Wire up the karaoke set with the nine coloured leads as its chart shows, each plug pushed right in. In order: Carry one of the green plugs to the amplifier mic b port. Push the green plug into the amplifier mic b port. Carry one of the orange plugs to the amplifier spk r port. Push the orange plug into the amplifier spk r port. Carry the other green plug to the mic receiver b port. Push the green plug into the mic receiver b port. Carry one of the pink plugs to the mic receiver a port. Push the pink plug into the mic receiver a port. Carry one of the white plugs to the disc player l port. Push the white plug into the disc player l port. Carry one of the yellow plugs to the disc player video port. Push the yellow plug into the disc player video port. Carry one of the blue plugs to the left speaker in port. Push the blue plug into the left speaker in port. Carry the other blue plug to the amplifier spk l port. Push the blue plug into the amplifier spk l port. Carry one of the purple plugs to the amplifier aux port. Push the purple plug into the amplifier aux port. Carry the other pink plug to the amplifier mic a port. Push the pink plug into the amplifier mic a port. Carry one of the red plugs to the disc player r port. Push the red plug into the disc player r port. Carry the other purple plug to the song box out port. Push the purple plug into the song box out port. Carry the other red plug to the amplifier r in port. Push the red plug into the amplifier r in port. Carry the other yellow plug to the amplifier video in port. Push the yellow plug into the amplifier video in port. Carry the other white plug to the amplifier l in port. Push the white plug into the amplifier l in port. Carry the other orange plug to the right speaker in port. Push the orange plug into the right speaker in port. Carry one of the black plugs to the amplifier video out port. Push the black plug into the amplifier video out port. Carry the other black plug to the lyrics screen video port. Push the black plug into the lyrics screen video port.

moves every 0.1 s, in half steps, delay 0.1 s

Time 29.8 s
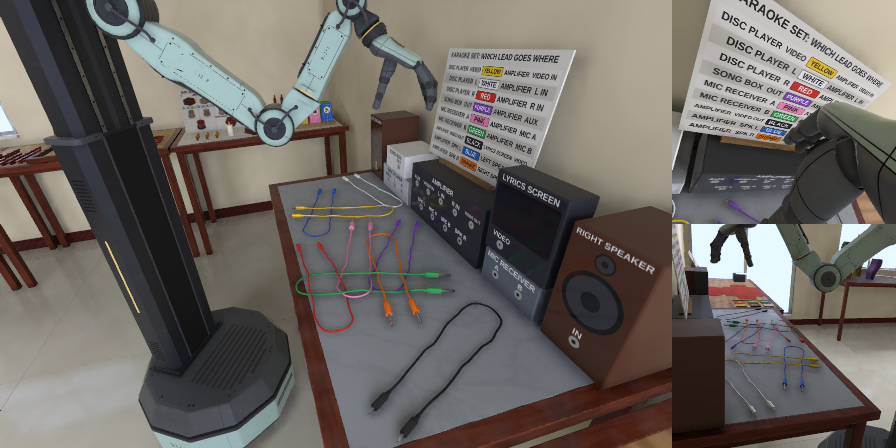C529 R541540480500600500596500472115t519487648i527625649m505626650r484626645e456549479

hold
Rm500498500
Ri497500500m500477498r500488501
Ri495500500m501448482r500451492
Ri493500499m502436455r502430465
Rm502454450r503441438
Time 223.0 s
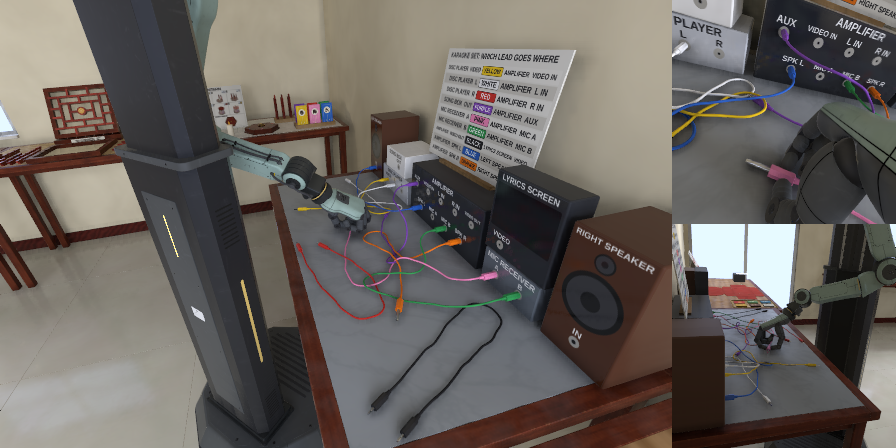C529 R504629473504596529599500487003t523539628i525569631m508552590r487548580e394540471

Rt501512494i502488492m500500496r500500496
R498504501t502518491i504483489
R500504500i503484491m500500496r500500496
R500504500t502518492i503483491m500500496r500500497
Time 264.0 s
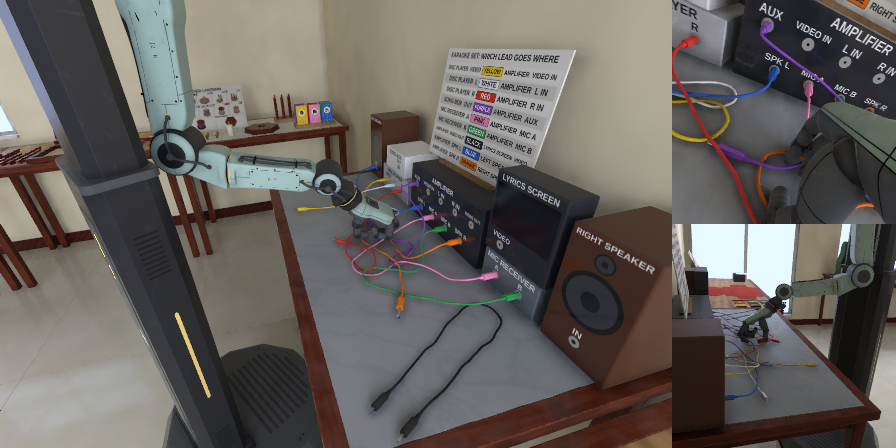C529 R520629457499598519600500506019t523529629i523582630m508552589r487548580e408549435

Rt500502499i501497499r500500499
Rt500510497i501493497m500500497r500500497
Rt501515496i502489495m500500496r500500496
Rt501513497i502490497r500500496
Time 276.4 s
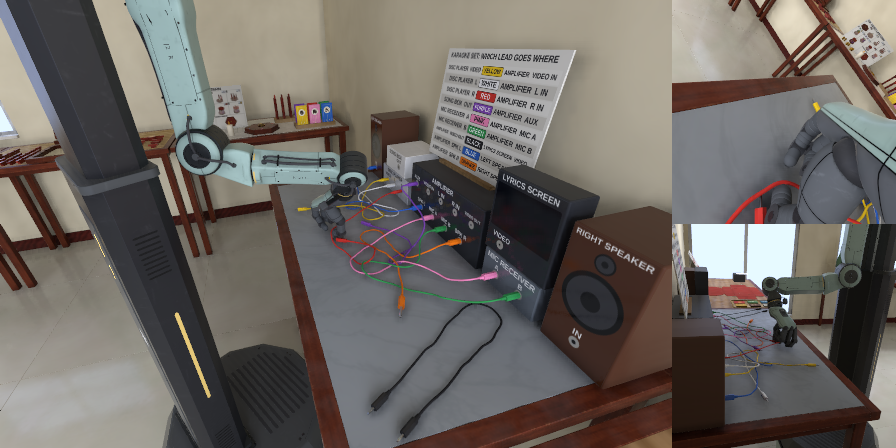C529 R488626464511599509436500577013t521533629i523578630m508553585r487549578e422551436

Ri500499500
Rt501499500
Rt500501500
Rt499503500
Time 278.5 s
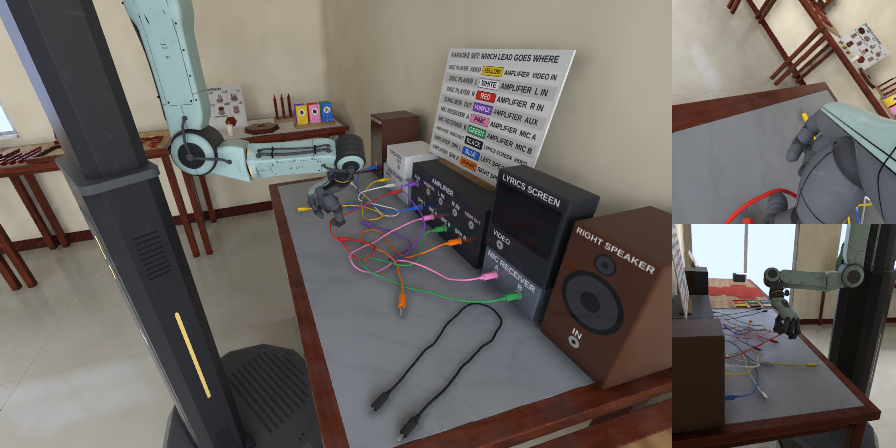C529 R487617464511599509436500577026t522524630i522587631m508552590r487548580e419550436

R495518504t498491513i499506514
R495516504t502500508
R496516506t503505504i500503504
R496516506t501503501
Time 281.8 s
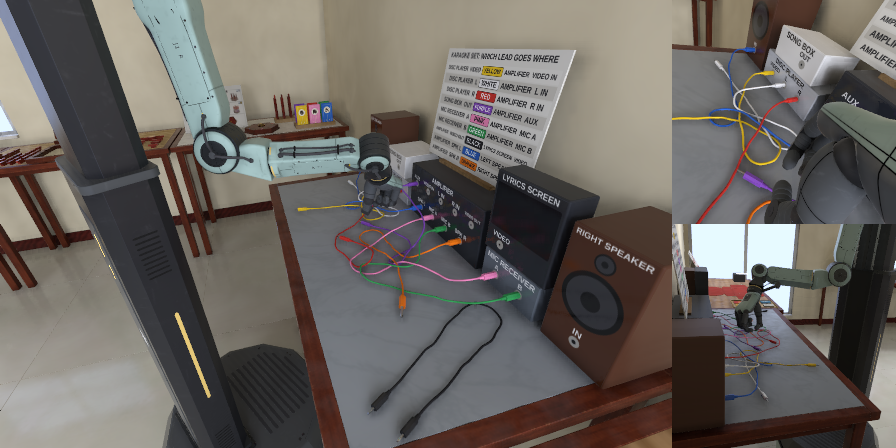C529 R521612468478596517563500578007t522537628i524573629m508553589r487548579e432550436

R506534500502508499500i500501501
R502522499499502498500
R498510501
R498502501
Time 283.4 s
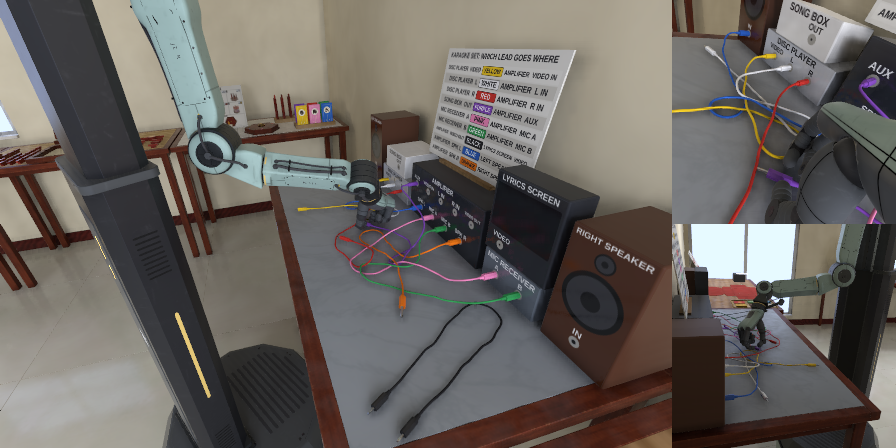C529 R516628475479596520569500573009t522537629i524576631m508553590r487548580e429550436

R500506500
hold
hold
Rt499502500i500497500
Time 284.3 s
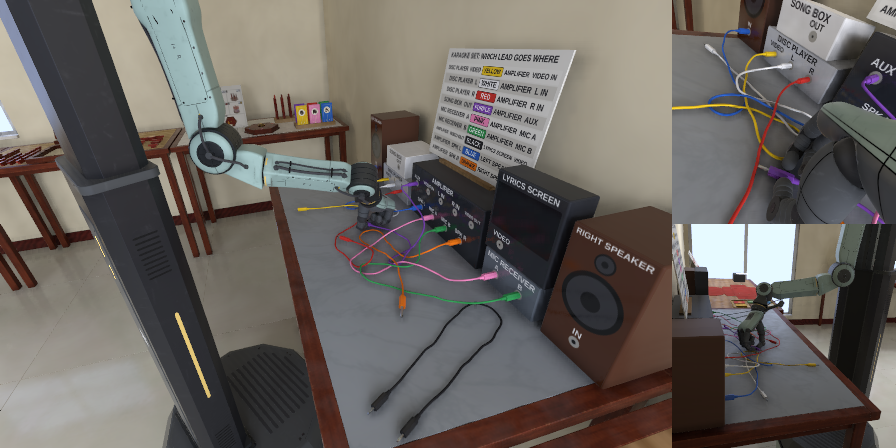C529 R517629475479596521569500573003t522540628i524572631m508553590r487548580e429550436

Rt500503501i500495500
Rt500499500i500499499
Rt501507497i501492496m500500498r500500498
Rt502514492i503485491m500499496r500500496
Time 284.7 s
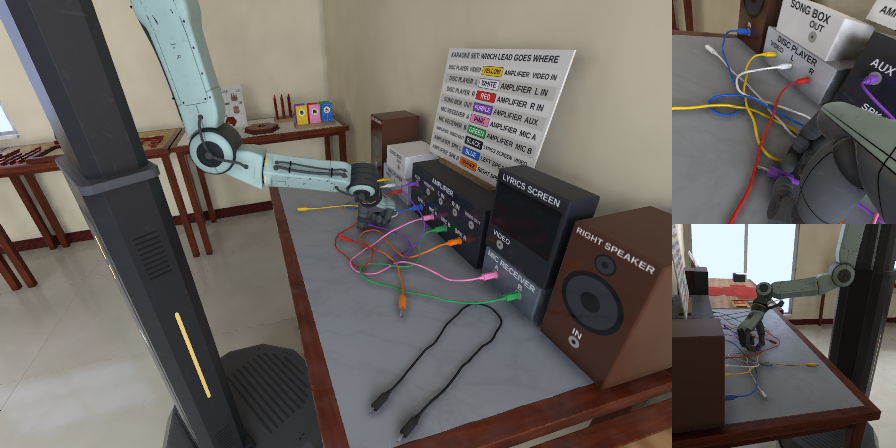C529 R517628475479596521569499573000t522542629i524568631m508553590r487548580e429550436

Rt503520490i504480488
Rm500500496r500500496
R497502499m500500496r500500497
R498488501t502519489m500500496r500500497
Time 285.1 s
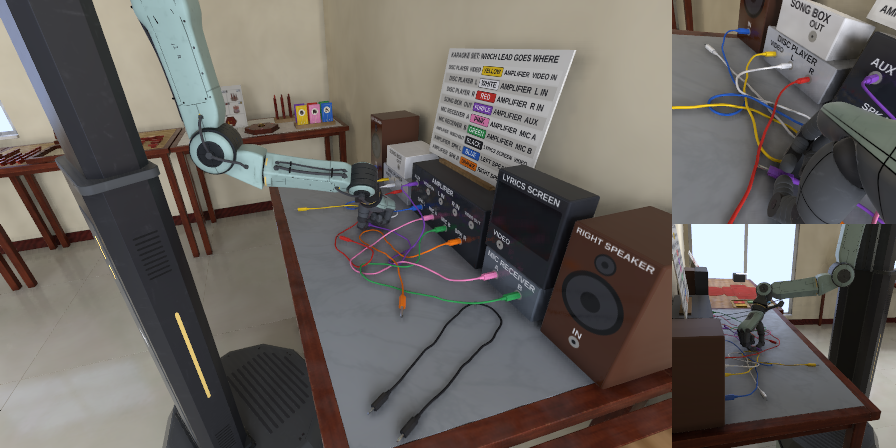C529 R517629475479596521569499573000t523543628i525566630m508552586r487548576e429550436

R498468501499504503500m500500496r500501497
R498450507499514503500t502516492i503484491m500500496r500501497
R500438519500530500500t501512494i502488493m500500496r500501497
R503440527500540500500t502514493i503486492m500500497r500501497
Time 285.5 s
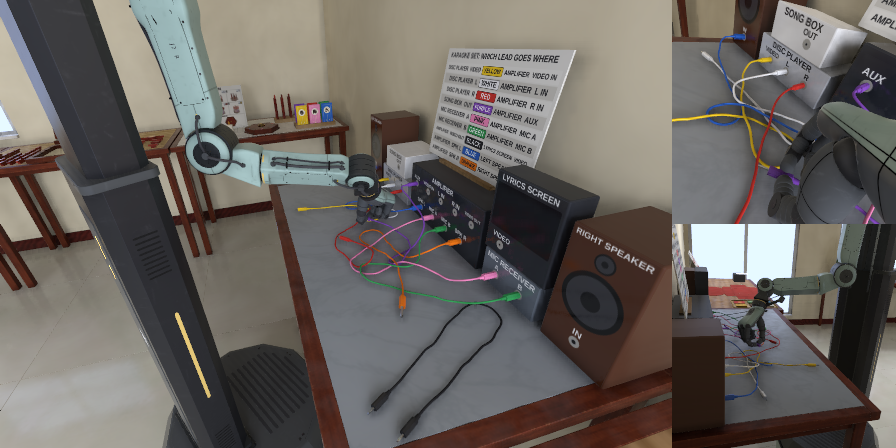C529 R516622476479595521572501569000t523543628i525566631m508552580r487549572e426551436

R504456530500544500500t502516492i503484491m500501497r500501497
R504470530500544500500t502518490i504483489r500501498
R504478528500542500500t502520489i504481488m500502498r500502499
R503482527500540500500t503520489
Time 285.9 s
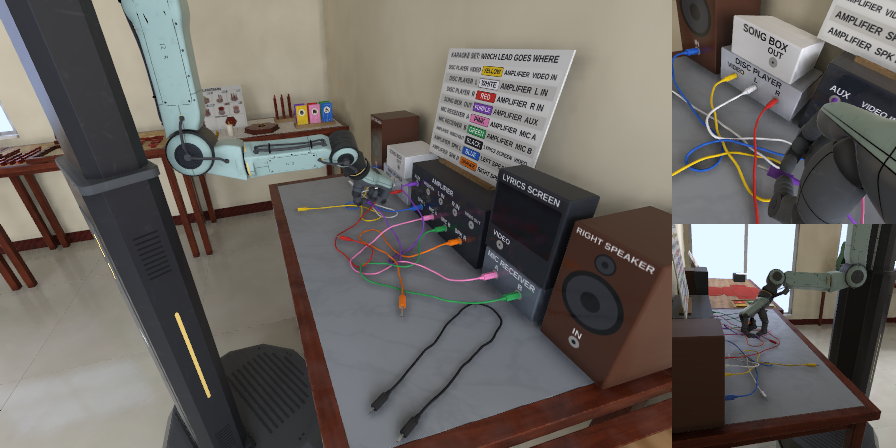C529 R517612482487596526591501542000t522543629i525566631m508553576r487550568e415550435

R502482525500538500500
R502484525499536498500
R503484527501536497500
R503484527502536499500
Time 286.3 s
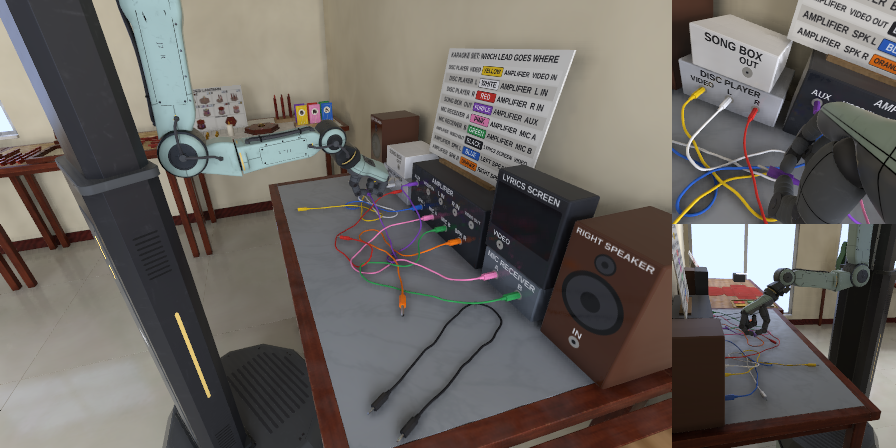C529 R519608488495596528599501513000t522543629i525566631m508555575r487552568e412550432

R503484527500536500500
R503484527500538500500
R504484528500540500500
R504482530500544500500
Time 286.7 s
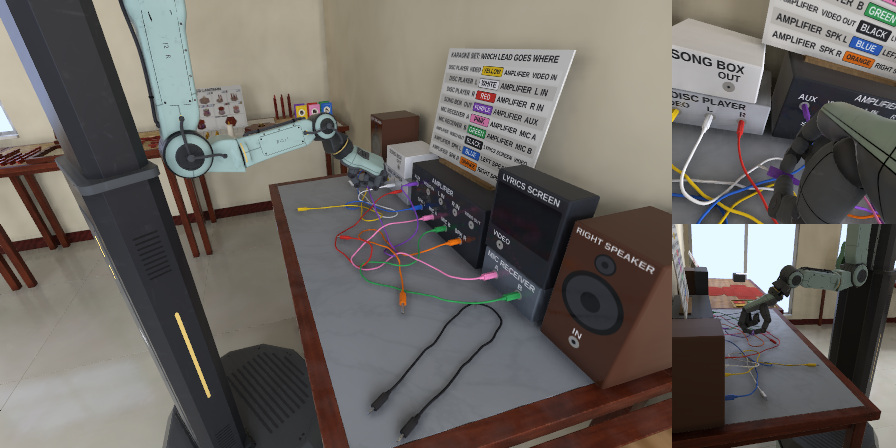C529 R520604494504596529599500485000t522543629i525566631m508555575r487552568e414550431

R504480535500548500500
R504478537500552500500
R505476539499554503500
R504474541499556503500
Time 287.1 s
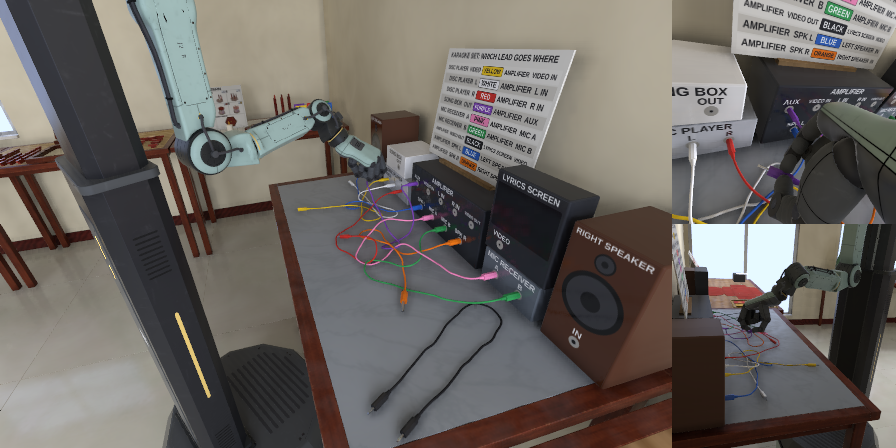C529 R521600500514595526589500455000t522544629i525566631m508555575r487552568e423551436

R504476543499556503500
R504476543499556503500
R506478542499554503500
R509488539499552503500
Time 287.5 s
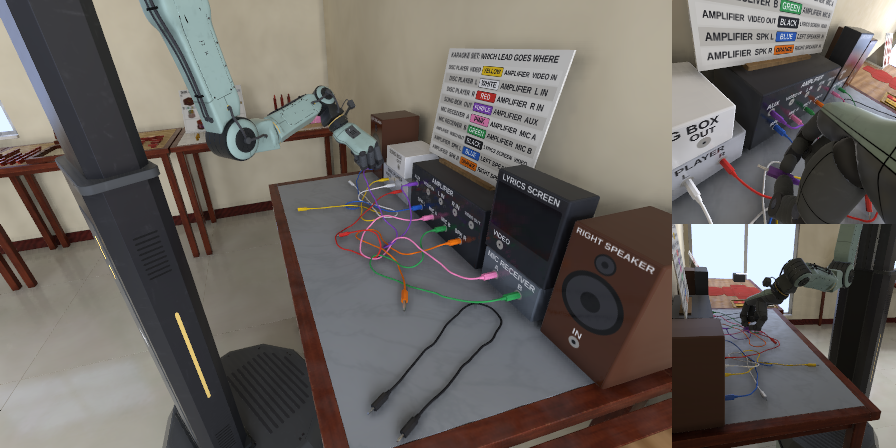C529 R522594509525595517557500418000t522544629i525566631m508555575r487552568e436548454

R515502537499548504500
R519516531499536504500
R522528522501522502500
R521534512501512502500
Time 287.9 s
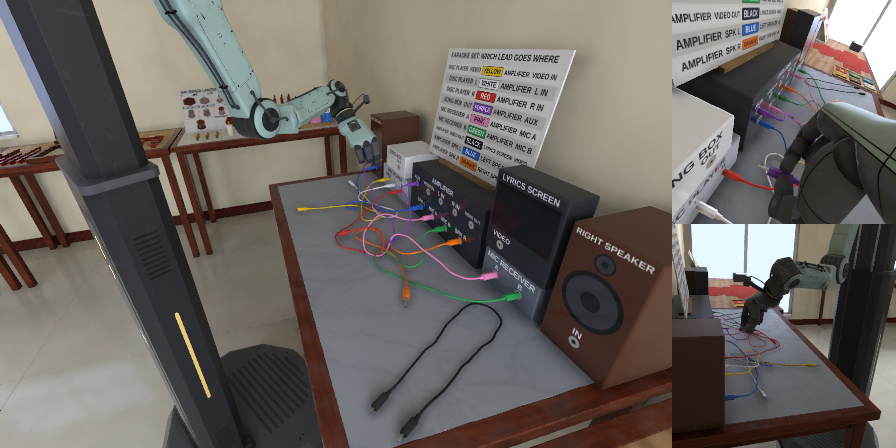C529 R526594517529596507526500403000t522544629i525566631m508555575r487552568e448541471

R517532507
R510522503
R504510501
Rt503518490i504482489
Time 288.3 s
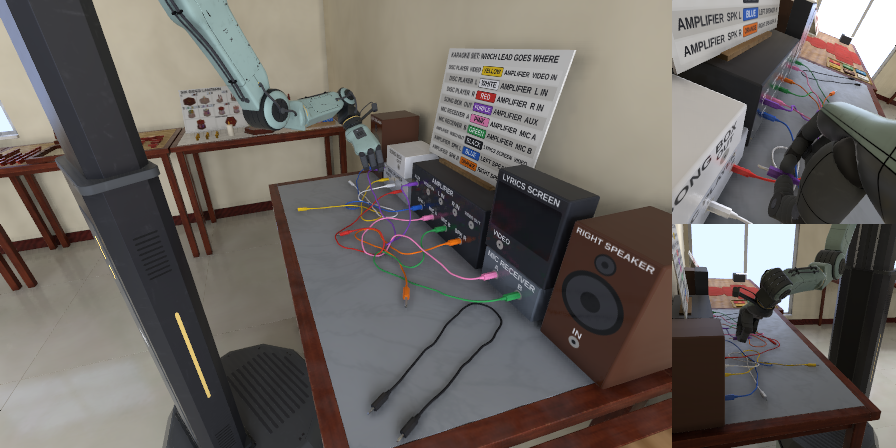C529 R529601519528596506520500402000t522544629i525566631m508555575r487552568e452538476

Rt502514493i503486492r499500499
Rt501509495i502490494m500500499r499501498
Rr500500499
hold
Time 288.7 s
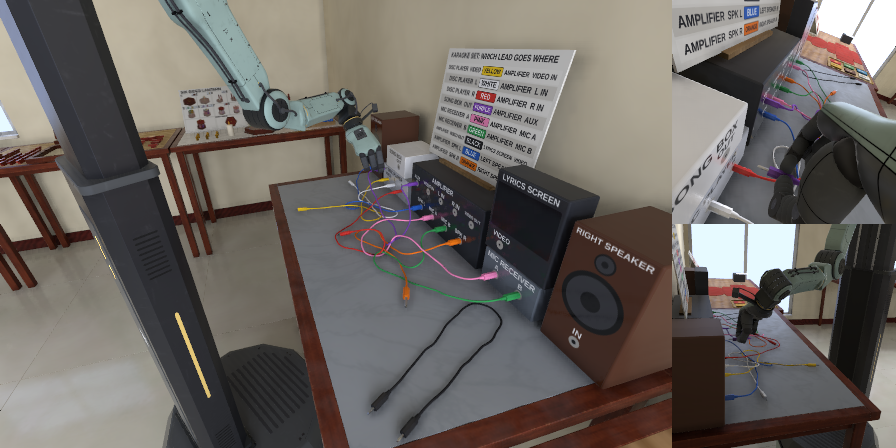C529 R530601519528596506521500402000t522543629i525566631m508555575r486552567e452538476

Ri502491495m500500501
R505500502500502500500
R517502507500504500500
R524504508500506500500
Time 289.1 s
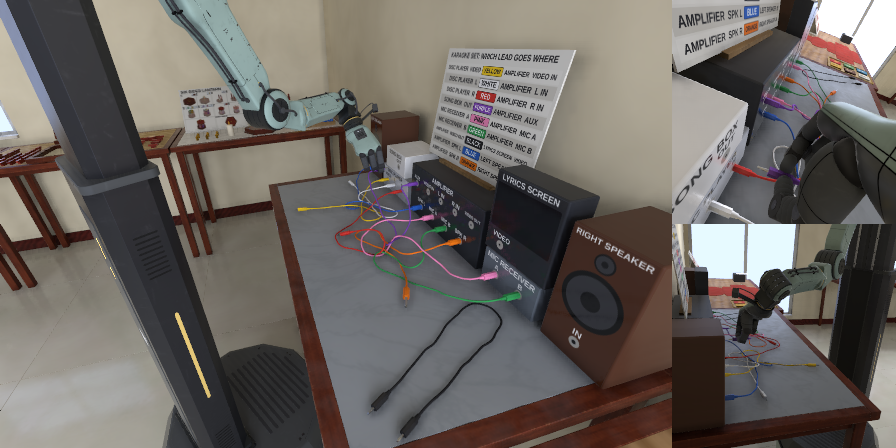C529 R530601519528596506520500402000t522543629i525566631m508555575r486552566e453537477

R527504510500506500500t502511495i502490494r500500501
R524504508500504500500t502510495
R524500507t502512494i501489493
R521498505t502511495i501489494
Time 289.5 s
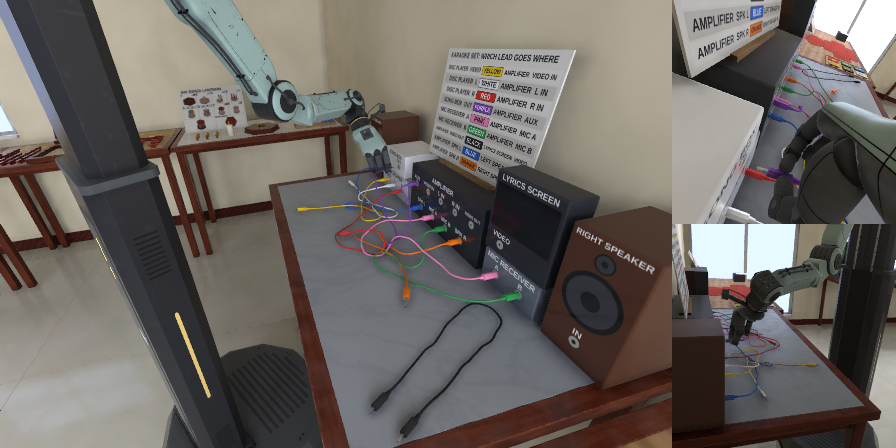C529 R536602521528596504516500401000t522543629i526566631m508555575r486552567e458533481

R514498504t502510496i501491495
R510500503
R507500502
R507498502
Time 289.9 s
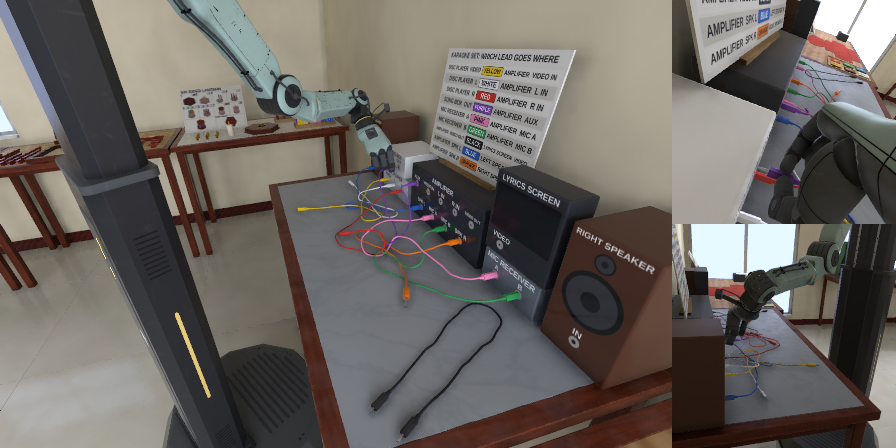C529 R539602522529596505516500401000t522543629i525566631m508555575r486552567e461531483

R507498502
R508498504
R510498503t503512494i503489493
R510498503t503513493i503487492
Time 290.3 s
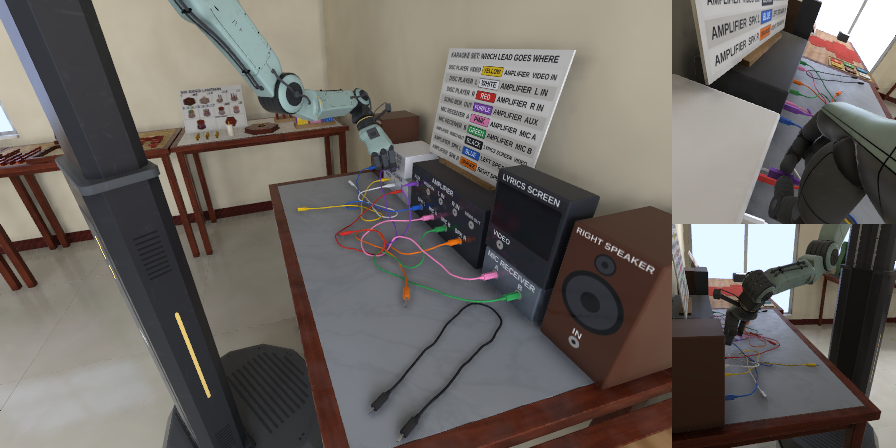C529 R540602522529596505516500401000t522543629i525566631m508555575r486552567e462530484

Rt503515492i502485491
R505498502501500497500t504517491i500483489
Rt504519489i498481487
Rt506520488i501480486
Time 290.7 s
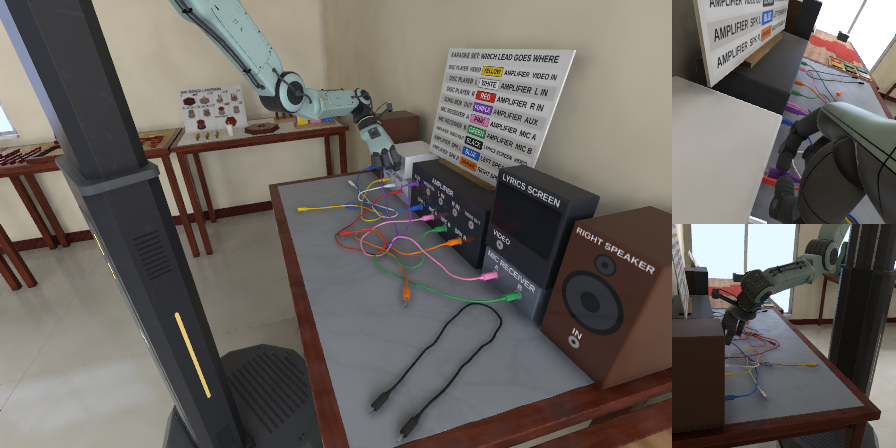C529 R541602522529596505516500401000t521543629i529566632m508555575r486552567e462529484

Ri503481487
hold
hold
R500500500
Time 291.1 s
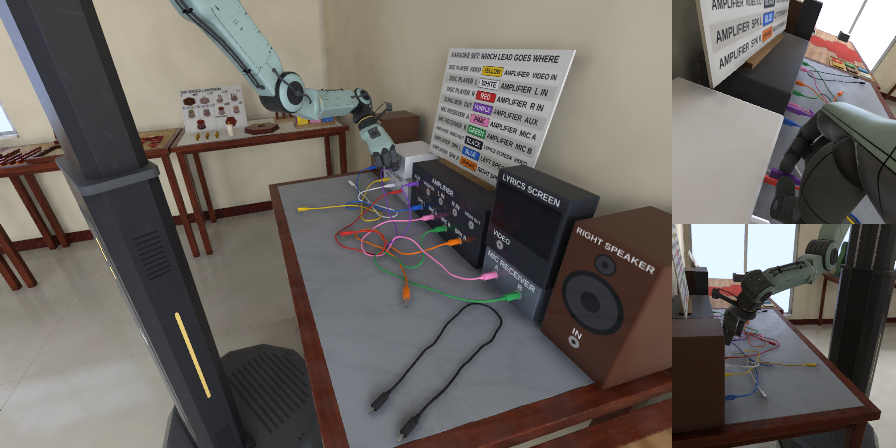C529 R542602522530595505516500401000t520544629i525566631m508555575r486552567e462529485

hold
Rt504512494i502488493
Rt500502499i500498499
Rt500499500i500501500
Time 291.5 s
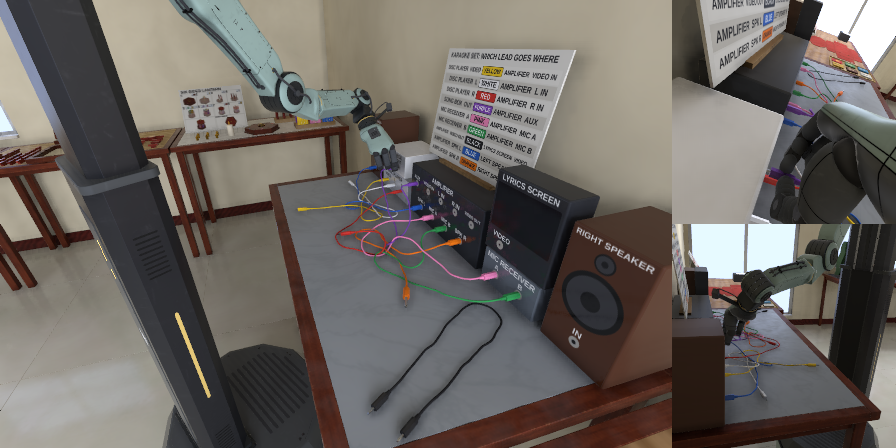C529 R542602522530595505516500401000t520543629i525566631m508555575r486552567e462529485

hold
Rt500499500
Rt500499500i500501500
Rt500495500i500504500
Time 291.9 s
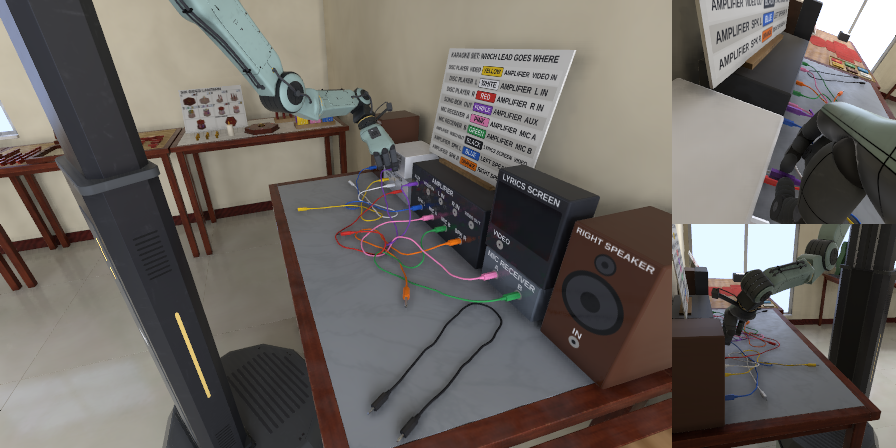C529 R542602522530595505516500401000t520542629i525568632m508555575r486552567e462529485

Rt501492500i499509499m500499506r500498505
Rt502495500m500497509r500499506
Rt502499500i499504499m500498509r500499506
Rt501502500i499500500m500500507r500499506
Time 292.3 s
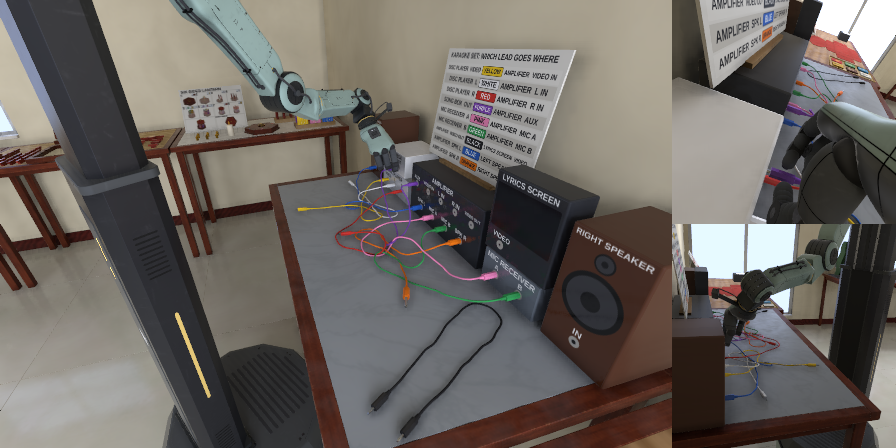C529 R542602522530595505516500401010t521536629i524576631m508553581r486550571e462529485

Ri500499500m500501505r500498505
R497500499i500499500r500498505
R488502496499502496500m500500502
R481506494500502494500
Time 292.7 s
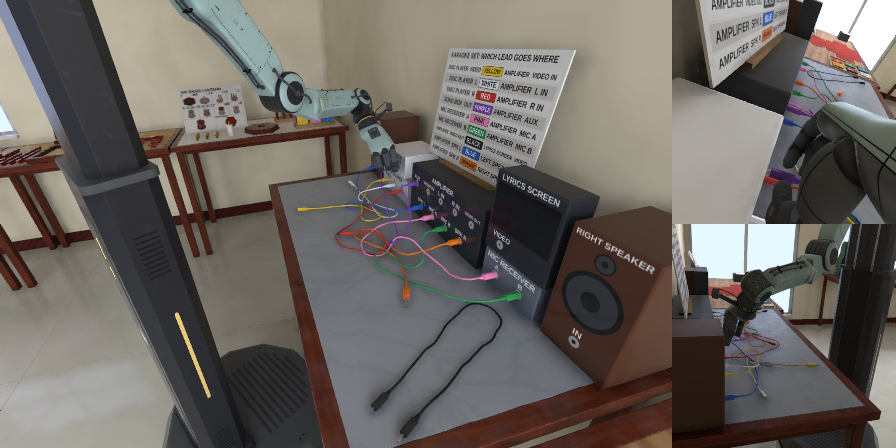C529 R541602522530595505516500401008t522537629i524576631m508553588r486549578e462529484

R479506495502502493500
R482504496502502493500
hold
hold
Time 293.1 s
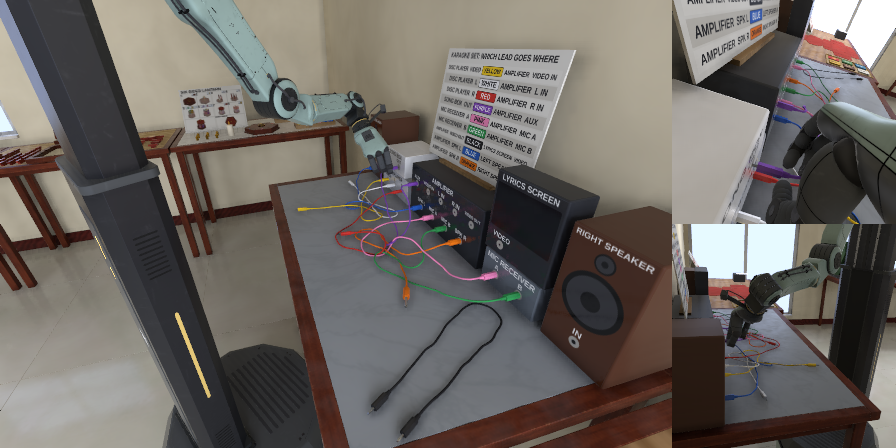C529 R537603521534594505514500401007t522538629i524576631m508553589r486548580e458533482

hold
hold
Rt500501500i500497500
Rt500503500i500495500
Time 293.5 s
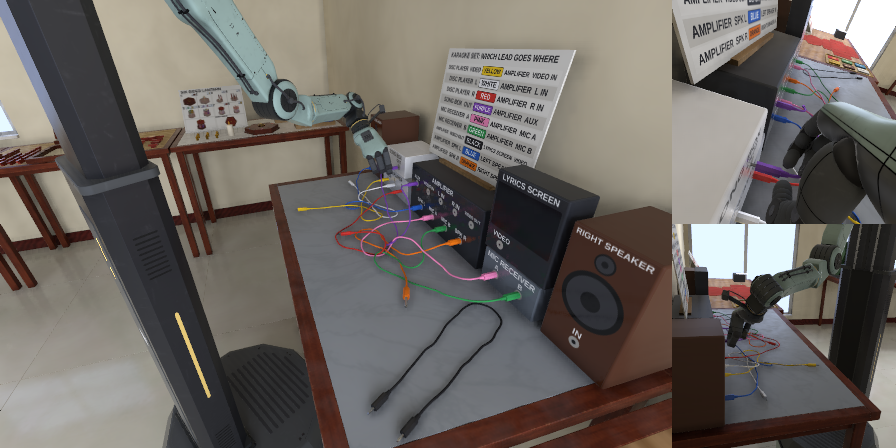C529 R537603521535594505514500401007t522538629i524576631m508553589r486548580e458533482

hold
Rt500503500i500495500
Rt500503500i500495500
Ri501495500
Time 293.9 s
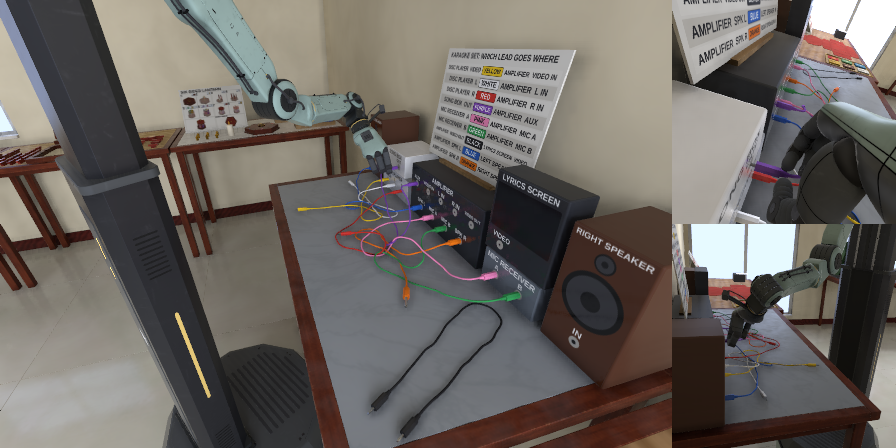C529 R537603521535594505514500401002t522540629i524571631m508553589r486548580e458533482

Rt500503500i501495500
Rt500504500i500500499
Rt500504500
R500500500t500501499i500496498
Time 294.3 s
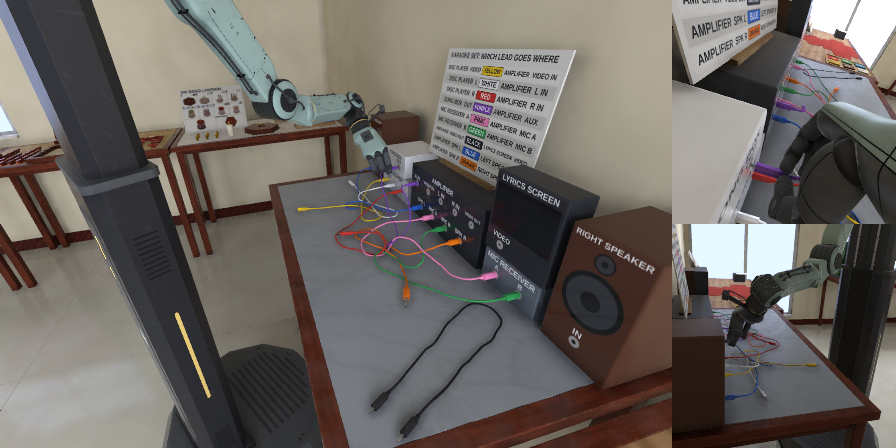C529 R537603521535594505514500401000t522544629i525566631m508553589r486548580e458533482

Rt501508495i502488495m500500498r500501497
Rt503515490i504482490m500500496r500500496
Rt503519489i504481488
R504498501t503520488m500500496r500500497
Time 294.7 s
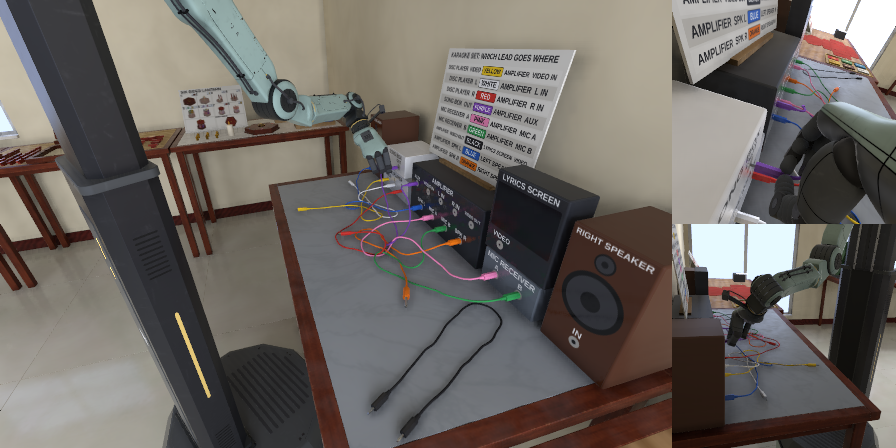C529 R537603521535594505514500401000t522544629i525564630m508553587r486549577e458533482

R509496501t503519489i504483489m500500496r500500497
R512496504m500500496r500500497
R515496507t504519489i504482489m500500496r500501497
R518494509m500500496r500501497
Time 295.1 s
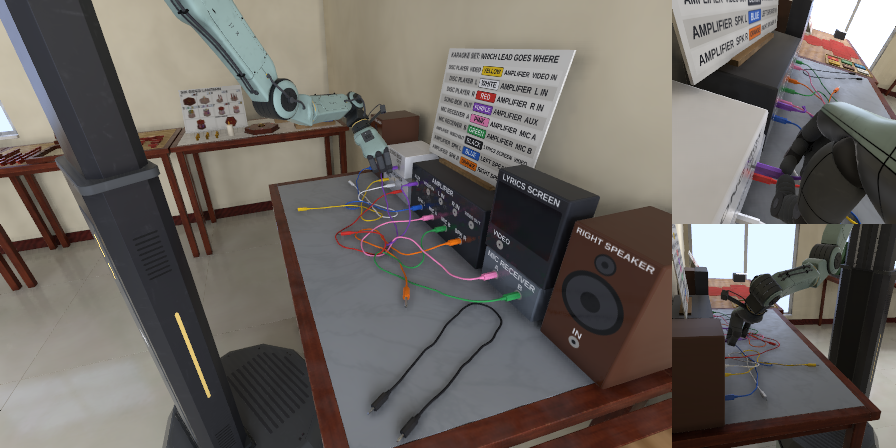C529 R538603521534594505514500401000t521545628i525564630m508553582r487548573e458533482

R520494510r500501497
R523494511i504481488m500500497r500501497
R520494510
Rm500501498r500501498
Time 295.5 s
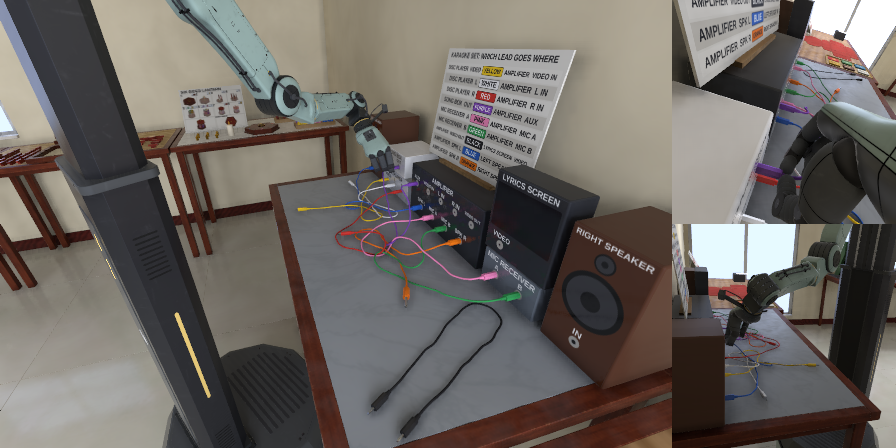C529 R539603521534594504514499401000t519546628i525564630m508553578r486550570e460531483

R515496507
R508500504
R500502500
hold
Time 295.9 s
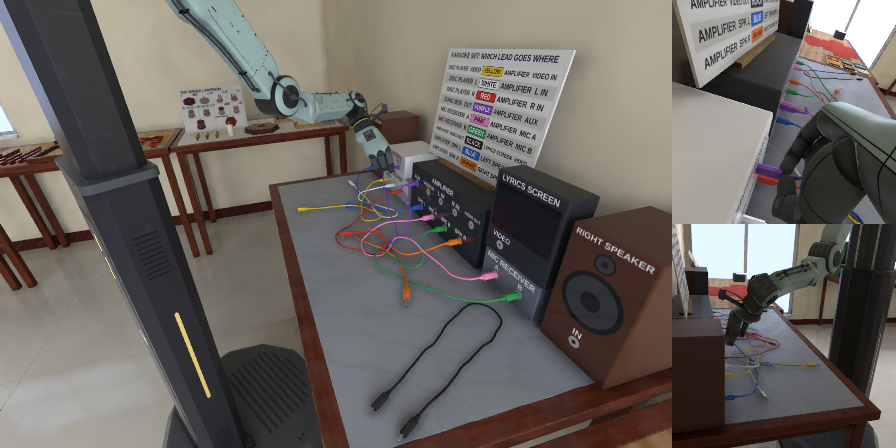C529 R539603521535594505514500401000t520545628i525564630m508554576r486551568e460531483

hold
hold
R500500500
hold
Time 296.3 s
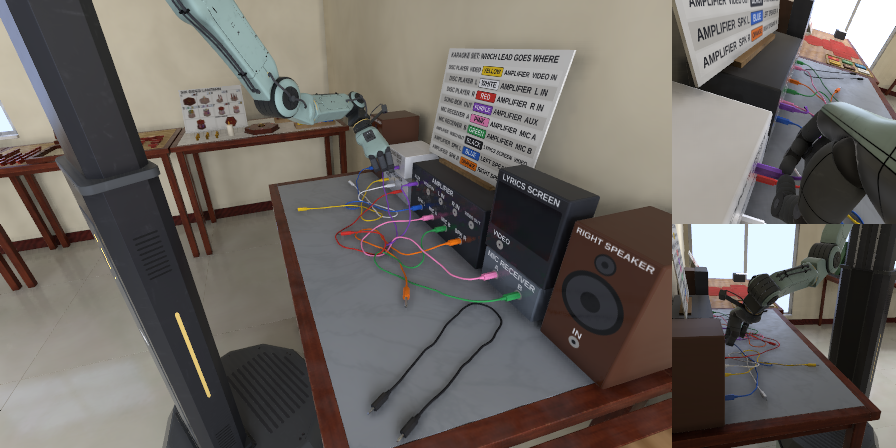C529 R539603521535594505514500401000t520545629i525563630m508554576r486551568e459532483

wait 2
Ri504482488r500501500
Rt503512493i502490493m500499503r500500503
Rt502500498i500503498m500498509r500497507
Rt502492501i499512500m500499508r500499509
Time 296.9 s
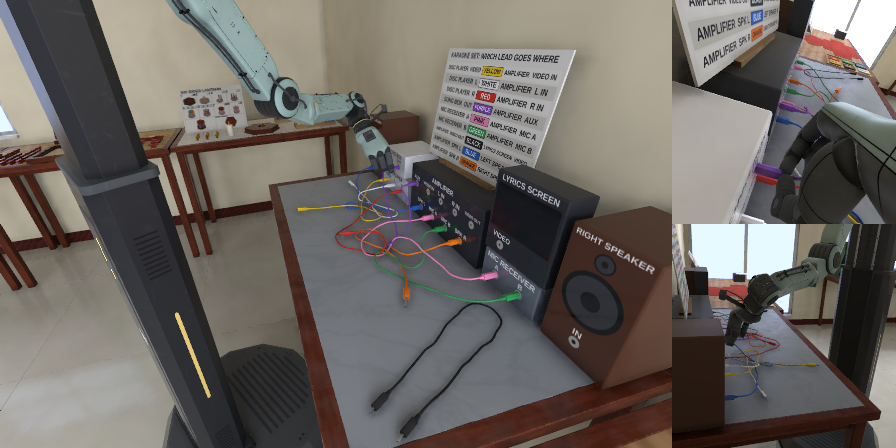C529 R539603521535594505514500401000t521545629i525563630m508553577r486551568e459532482

Rt502491501i498513501r500499507
Rt501491501i498511501m499500503r500500506
Rt500497500i499503501m499500505
hold
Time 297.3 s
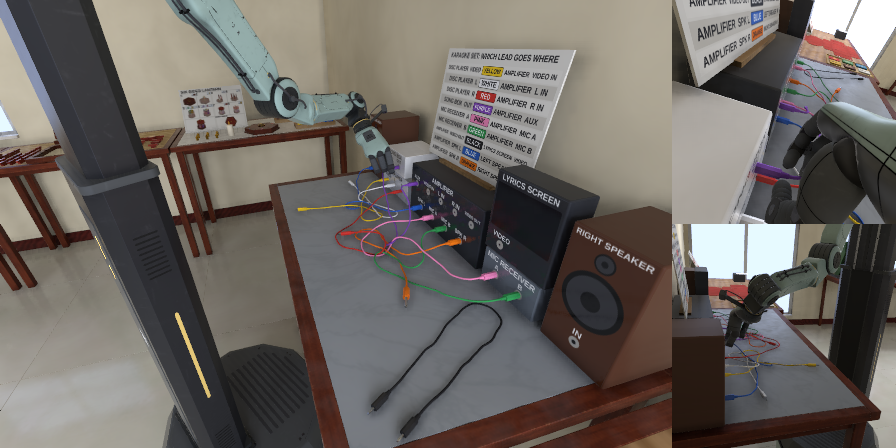C529 R539603521535594505514500401009t523536629i523577630m508552585r486549578e459532482

R497498499
R485492495500498500500
R471486491500496500500
R462484482500488500500
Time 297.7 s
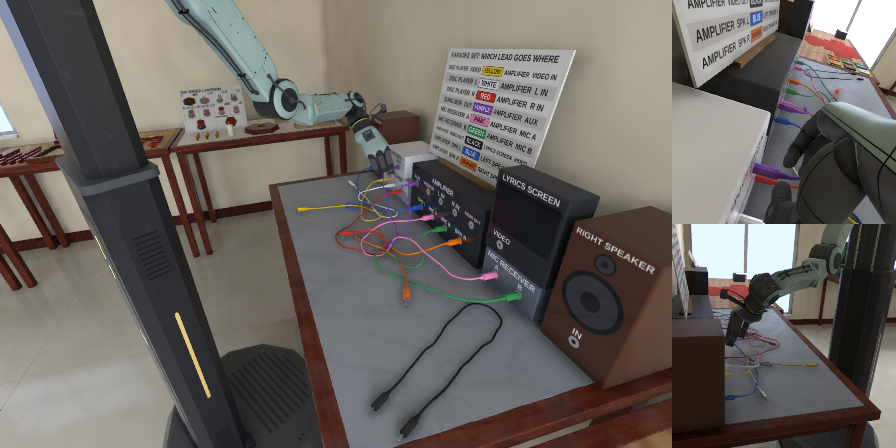C529 R538602521535594505515500401009t522536629i523577631m508552589r487549580e457533481

R459484474500478500500
R463490466498466501500
R470496462498458501500
R477500459500450500500
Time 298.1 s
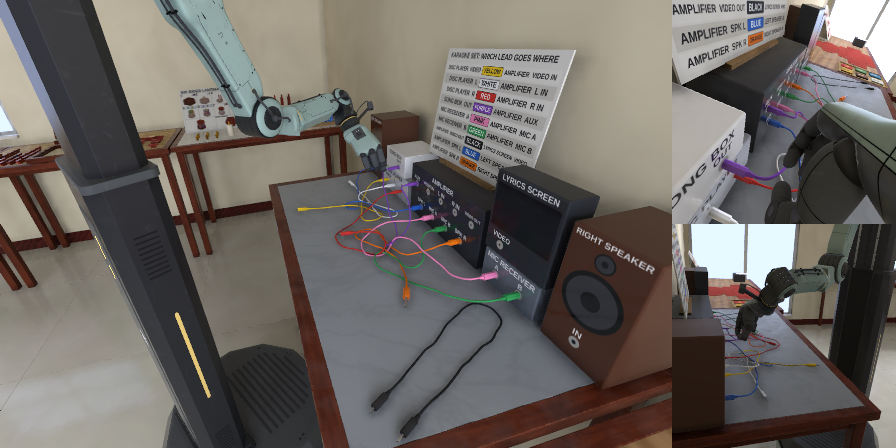C529 R530599517533594510527500404009t522536629i523577631m508552589r486549580e446542468

R485504457500446500500
R487506456500444500500
R487508458499444498500
R488508460499444498500
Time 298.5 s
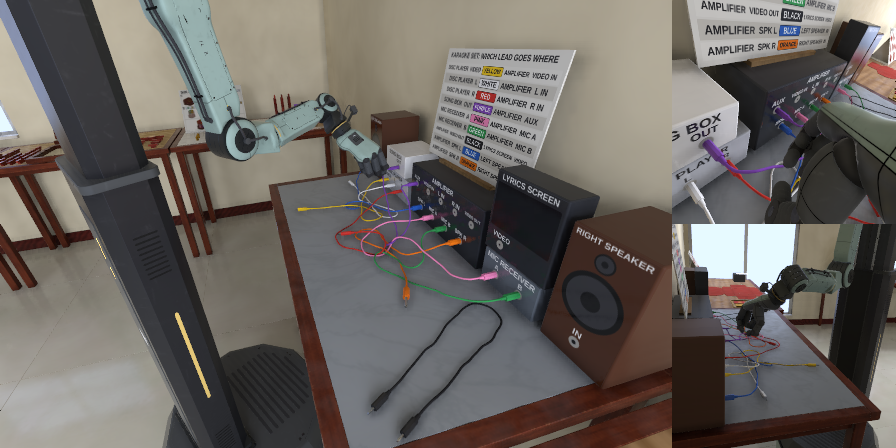C529 R525599507525594522566500425009t522536629i523577631m508552589r486549580e433549448

R490508459500444500500
R491508463500448500500
R493506467499454498500
R491508469499456498500
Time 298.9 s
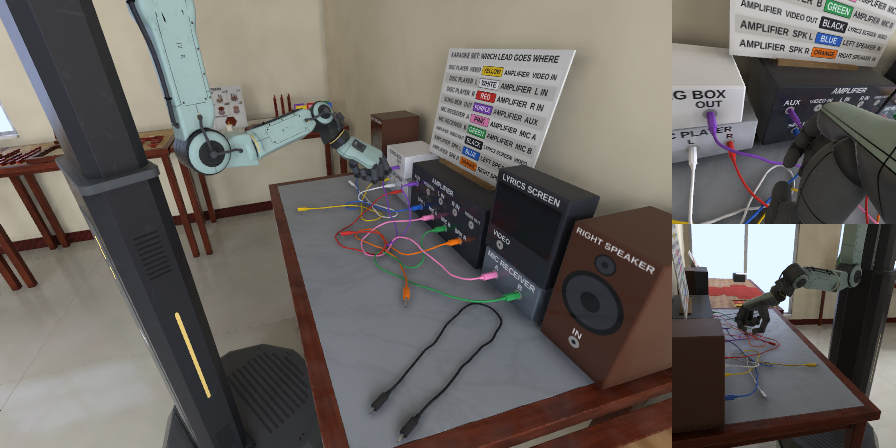C529 R522601499513595530591500459009t522536629i523577631m508552589r486549580e420550434

R492508471500460500500
R494506470500462500500
R495506472500464500500
R493506473499464498500
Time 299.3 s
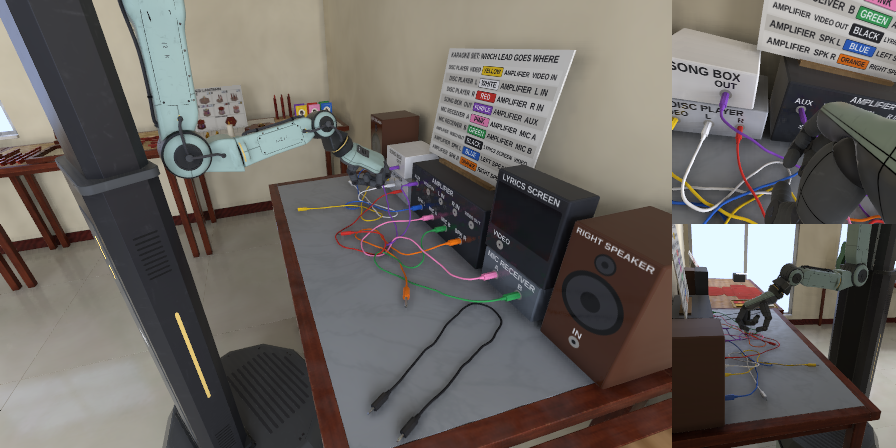C529 R520602492503595532600500490009t522536629i523577631m508552589r486549580e412550430

R493506473499464498500
R493506475500464500500
R495508474498462501500
R495508472498460501500
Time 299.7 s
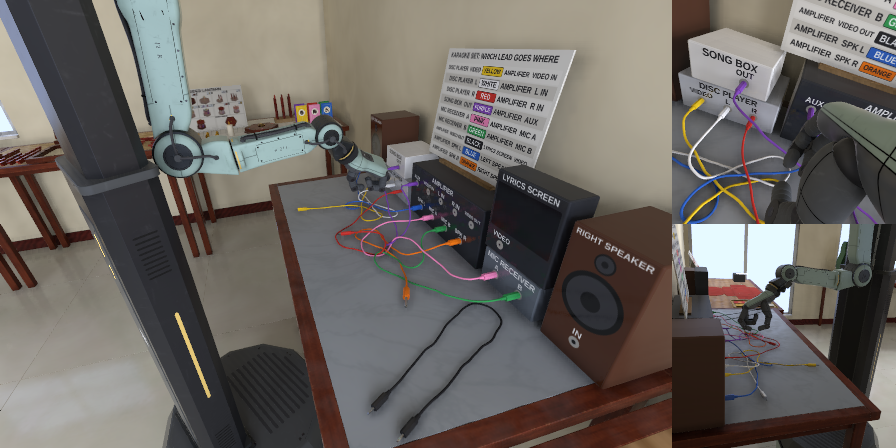C529 R518604486495595532598500518009t522536629i523577631m508552589r486549580e410550432

R494508470498458501500
R493508468500454500500
R493506467500450500500
R491508463498448501500
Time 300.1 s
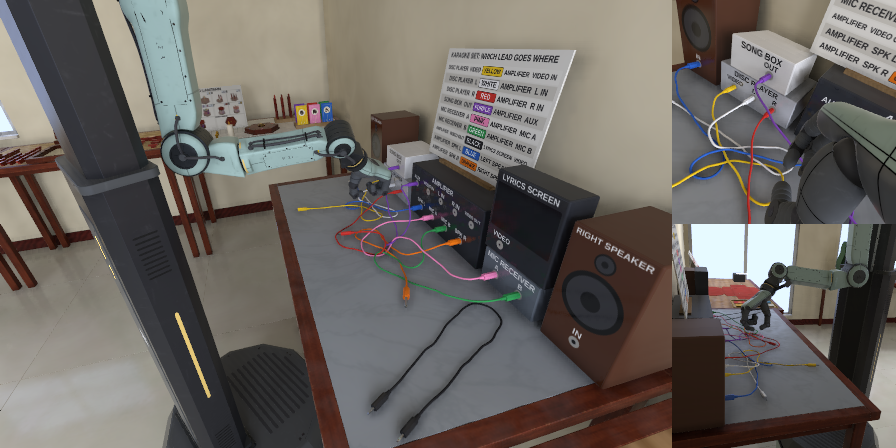C529 R516605480485595528587499549009t522536629i523577631m508552589r486549580e415550435

R491510463498446501500
R491512463498444501500
R491514461496442501500
R489514463496446501500
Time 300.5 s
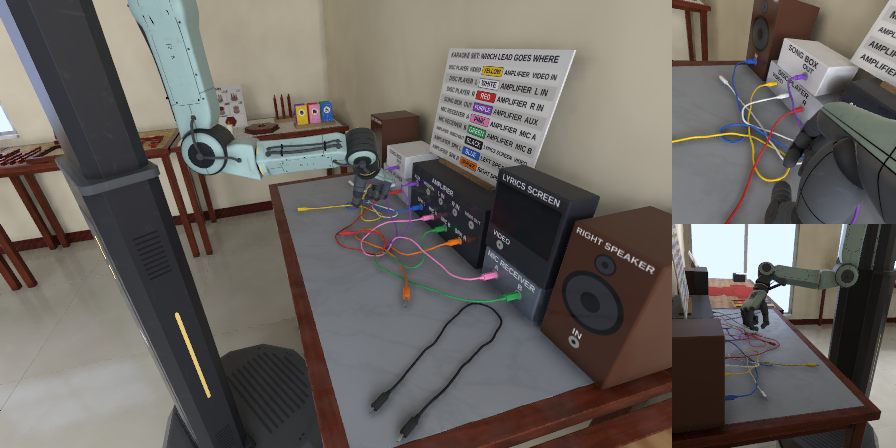C529 R513608471476595519560499580009t522536629i523577631m508552589r486549580e427550436

R491518467498450501500
R492524471498456501500
R494532477496464501500
R497536484496476501500
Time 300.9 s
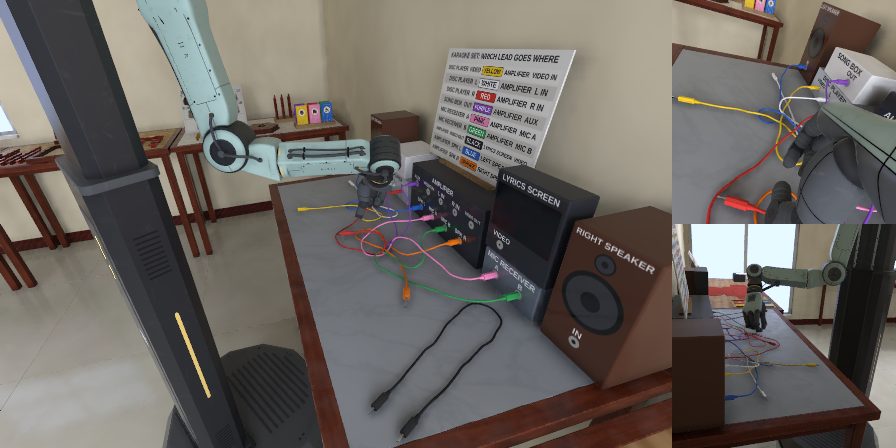C529 R511612463472596508525499597009t522536629i523577631m508552589r486549580e439549435

R497534492498486501500
R497524497
R499510498500498500500
hold
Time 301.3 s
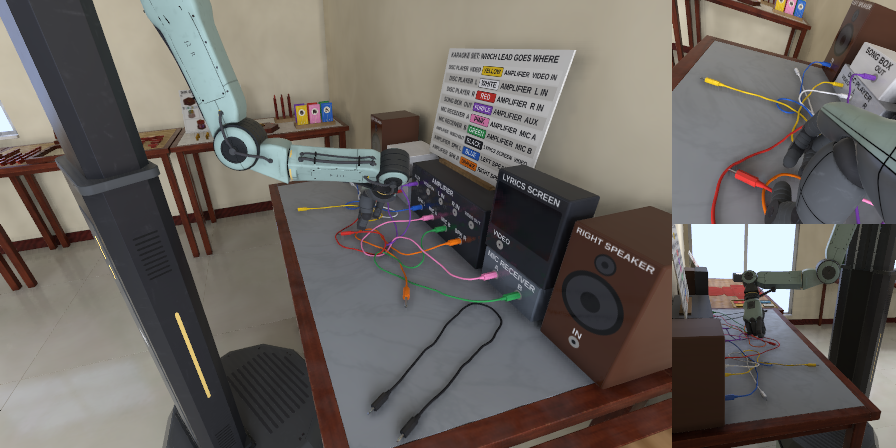C529 R510619461471596504513500599009t522536629i523577631m508552589r486549580e444548434

hold
R498500501
R486504503500504500500
R473508503500506500500
